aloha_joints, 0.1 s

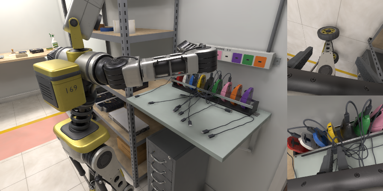R joints 102 52 -101 98 -115 66 69, 588 -273 1082, 60 -8 -80, -25 -96 -9, 12. L joints 23 40 -109 46 -42 27 -134, 145 336 523, -23 -31 -92, 96 -24 -16, 110. Torso joints 468. Base. Camera -333 -665 1408, 68 59 -43, 64 -77 -3
[0.407, 0.706, -1.902, 0.803, -0.735, 0.474, -2.330, 1.00, 1.779, 0.908, -1.765, 1.704, -2.000, 1.151, 1.196, 0.11, 0.468, 0.000, 0.000, 0.000]

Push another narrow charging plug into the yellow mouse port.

[0.408, 0.707, -1.904, 0.807, -0.736, 0.473, -2.327, 1.00, 1.742, 0.861, -1.819, 1.668, -2.400, 1.025, 1.349, 0.00, 0.467, 0.000, 0.000, 0.000]
